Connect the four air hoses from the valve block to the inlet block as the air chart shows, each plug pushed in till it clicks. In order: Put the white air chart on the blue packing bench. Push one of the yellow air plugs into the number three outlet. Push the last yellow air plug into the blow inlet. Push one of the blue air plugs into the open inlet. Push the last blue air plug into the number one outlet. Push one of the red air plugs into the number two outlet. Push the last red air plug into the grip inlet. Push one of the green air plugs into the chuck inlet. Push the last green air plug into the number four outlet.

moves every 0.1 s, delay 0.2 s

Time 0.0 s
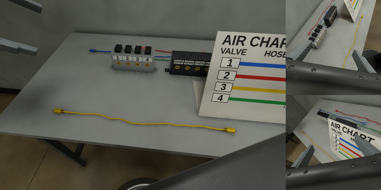C551 R600532327437558552573520566110e650524232 L444537329573559534515534407110e359529264 E482551

hold
E490497
E465490
E432481
E404474
E393471
E402473
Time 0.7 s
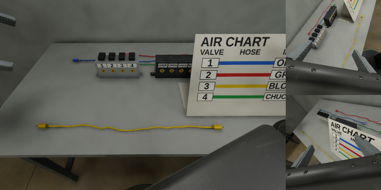C548 R576533346427558537556520580110e646526264 L424538312564559549536534413110e356530230 E469548

E429480
hold
hold
hold
hold
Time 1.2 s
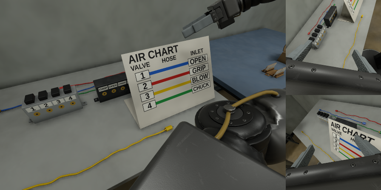C542 R531535363419558509524520595110e626527312 L400540278542559569564534431110e366532177 E448542

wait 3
R500498500 L500498500
R500494500e500494500 L500494500e500494500
R500488500e500488500 L500488500e500488500
R500482500e500482500 L500482500e500482500
R500477499e500478500 L500477499e500478500
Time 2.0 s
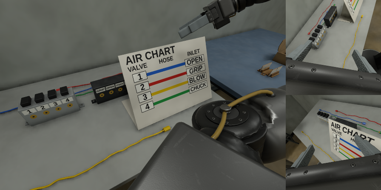C542 R530535363419558508524520595110e625526313 L400539277542559569565534432110e366531176 E448542

R500472499e499474500 L500472499e501474501
R500473500e499475500 L500473500e501475501
R500477500e500478500 L500478500e500478501
R500478500e500478500 L500478500e500478500
R500478500e500478500 L500478500e500478500
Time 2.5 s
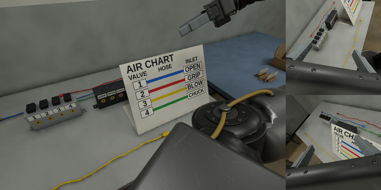C542 R530533363419558508524520595110e625525313 L400538277542559569565534432110e366530177 E448542

R500479500e500479500 L500479500e500478500
R500478500e500478500 L500479500e500478500
R500477500e500477500 L500477500e500477500
R500477500e500477500 L500477500e500477500
R500477500e500478500 L500477500e500477500
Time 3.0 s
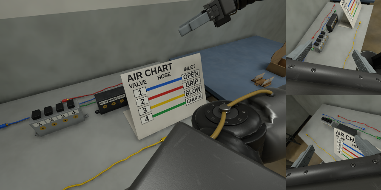C542 R530533363419558508524520595110e625525313 L400538277542559569564534432110e366529176 E448542

R500479500e500479500 L501479500e500479500
R500479500e500479500 L500479500e500479500
R500479500e500479500 L500479500e500479500
R500479500e500479500 L500479500e500479500
R500479500e500479500 L500479499e500479500
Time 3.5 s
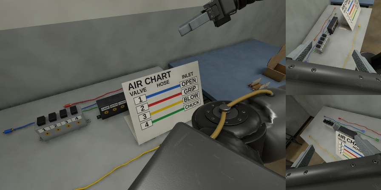C542 R530533363419558508524520595110e625525313 L400538278542559569564534432110e366529176 E448542

R500479500e500479500 L500479499e500479500
R500478500e500479500 L500479500e500479500
R500480500e500480500 L500480500e500480500
R500485500e501483500 L500485500e499483499
R500491500e502489500 L500491500e499488499
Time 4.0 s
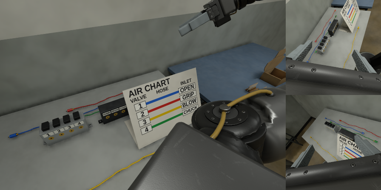C542 R530533363419558508524520595110e625526313 L400538277542559569564534432110e366531176 E448542

hold
hold
hold
hold
hold
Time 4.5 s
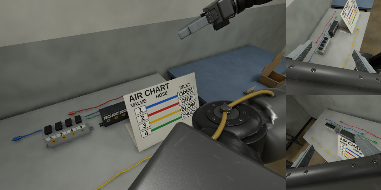C542 R530535363419558508524520595110e625528313 L400540277542559569564534432110e366532176 E448542

hold
B500500496
B500500488
L500499500 B500500477
R501500500 B500500468
R502500500 L501499501 B500500459
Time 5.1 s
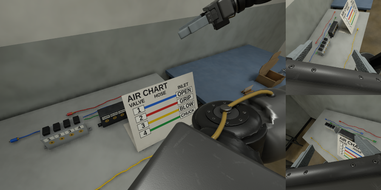C542 R530535363419558508524520595110e625528314 L400540277542559569565534432110e367532175 E448542

B500500451
L501500501 B500500443
R501499500 B500500437
B500500431
R502500500 B500500426
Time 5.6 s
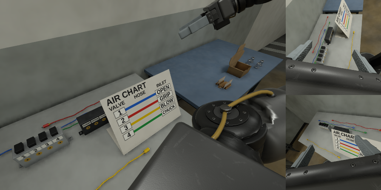C542 R530535363419558508524520595110e623528315 L400540278542559569565534432110e367532173 E448542

B500500423
L501499500 B500500420
B500500417
B500500416
B500500418
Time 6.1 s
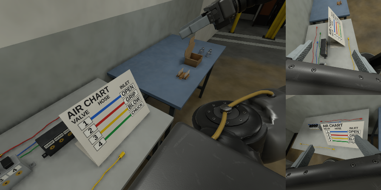C542 R531535363419558508524520595110e622528316 L400540278542559569564534432110e368532172 E448542

B500500420
B500500423
B500500427
B500500431
B500500437
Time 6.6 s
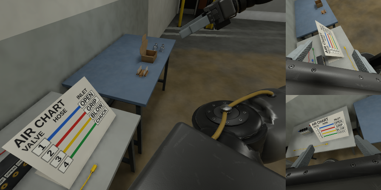C542 R531535363419558508524520595110e625528312 L400540278542559569564534432110e366532176 E448542

B500500445
R499499499 B500500453
L499500499 B500500461
R498500499 B500500470
L499500498 B500500479
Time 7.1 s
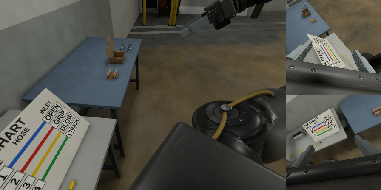C542 R530535363419558508524520595110e625528312 L400540278542559569564534432110e366532176 E448542

B500500489
R498499500 B503500497
L499500499 B514500500
B528500500
B542500500
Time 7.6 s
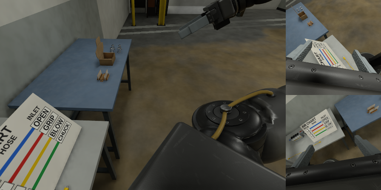C542 R530535363419557508524520595110e624528314 L400539278541559569564535432110e365532177 E448542

B552500501
B558500500
B561500500
B558500500
B552500500
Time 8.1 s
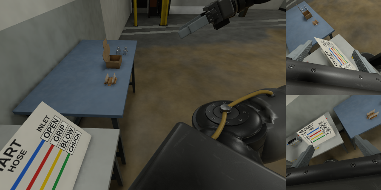C542 R530535363419558508524520595110e628527310 L400540277542559569565534432110e369532173 E448542

B542500500
B528500500
B514500500
B504500505
B499500515
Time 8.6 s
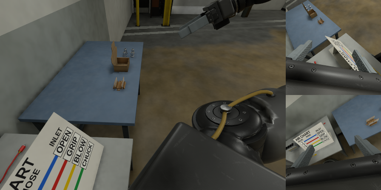C542 R530535363419558508524520595110e627527311 L400540277542559569565534431110e368532175 E448542

R503499497 B499500528
B500500541
R494501502 L495502501 B500500553
B500500561
L499500497 B500500568
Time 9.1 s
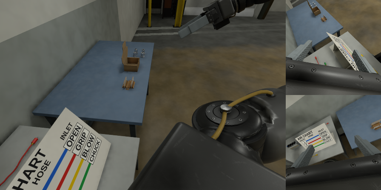C542 R530535363419558508524520595110e625527312 L400540277542559569565534432110e366532176 E448542

B500500573
B500500578
B500500578
R498500501 B500500576
B500500573
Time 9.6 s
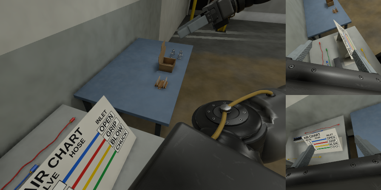C542 R530535363419558508524520595110e625527313 L400540277542559569564534432110e366532176 E448542

B500500567
B500500560
R502500499 B500500549
L501499501 B500500538
B500500525
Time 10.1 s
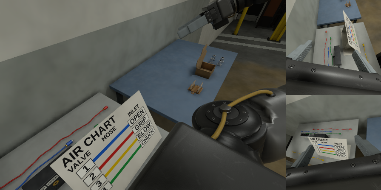C542 R529535363419558508524520595110e625527313 L400540277542559569565534432110e366532176 E448542

R502500501 B500500513
L502500502
R502500500 L502500501
hold
hold
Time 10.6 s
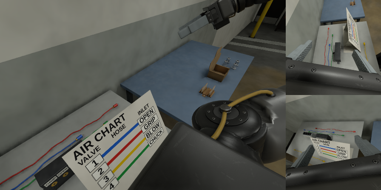C542 R530535363419558508524520595110e625527313 L400540278542559569564534432110e366532176 E448542

hold
E504501
E522506
E552513
E587522
E615529
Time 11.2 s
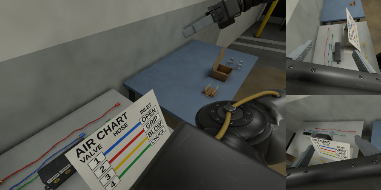C543 R540535361420558514531520593110e631527303 L404539285547559566559534427110e362531187 E452543

E631533
E632533
E618529
E590522
E554513
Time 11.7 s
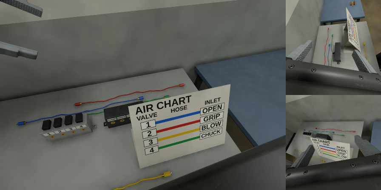C551 R606532321441558556577520561110e650524222 L450537332575559529509534407110e361529273 E486551

hold
hold
hold
hold
hold
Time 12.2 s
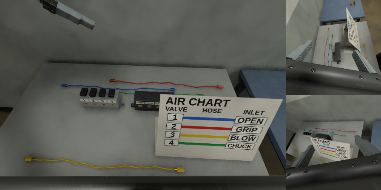C555 R624531293457558569590520540110e642523187 L477536343580559510486534407110e376528308 E500555

hold
R497504502499498500500
R492510506498495499500
R486519512496491498500
R481526517494487497500
R477531520492484497500
R475533521492482497487
